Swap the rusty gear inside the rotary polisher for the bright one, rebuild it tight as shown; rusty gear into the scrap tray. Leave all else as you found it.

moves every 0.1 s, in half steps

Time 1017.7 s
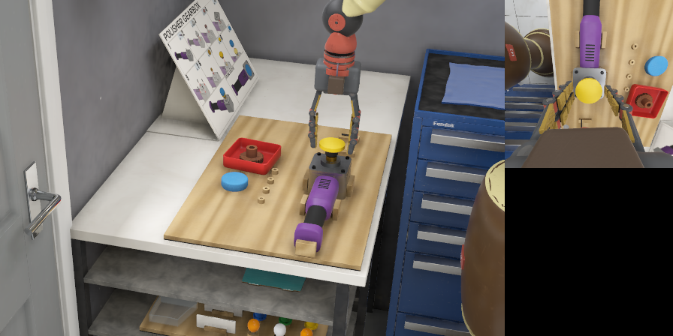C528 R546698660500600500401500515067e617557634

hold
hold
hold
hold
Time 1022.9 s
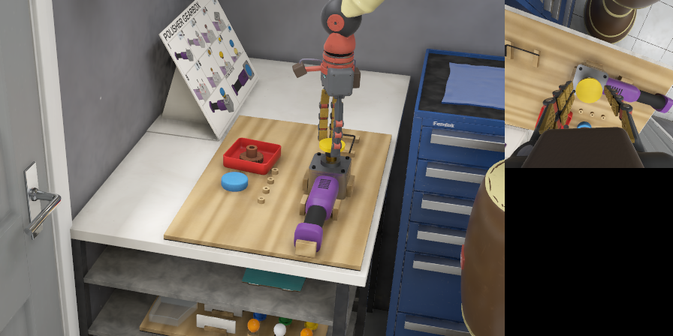C528 R546698660500600500523500403066e617557634

R503498499499382502500
R503498499500380500500
R503498499500380500500
R503496499500380500500
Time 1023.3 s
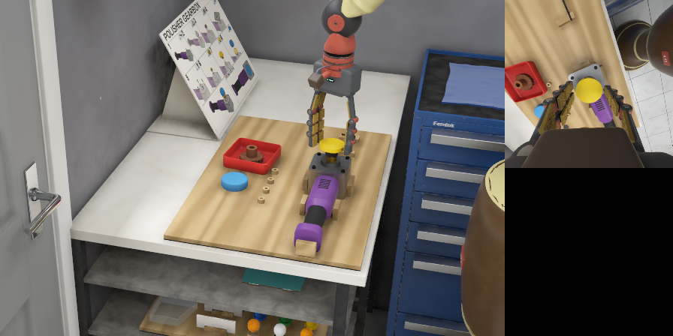C528 R546698660500600500588500452066e617557633

R504496500500380500500
R504496500500380500500
R502498501500380500500
R502498501500380500500
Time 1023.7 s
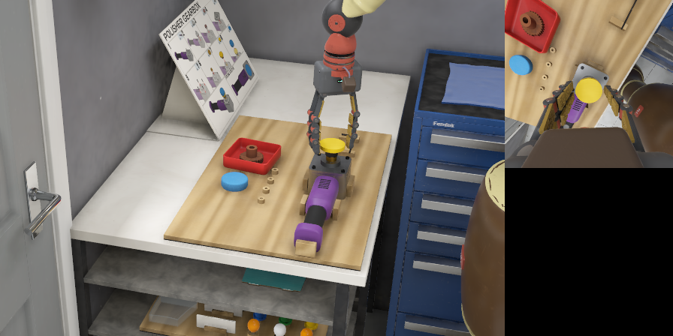C528 R546698660500600500594500534066e617557633

R502498501500380500500
R503496499500382500500e491498504
R503496499500382500500
R502496501500380500500
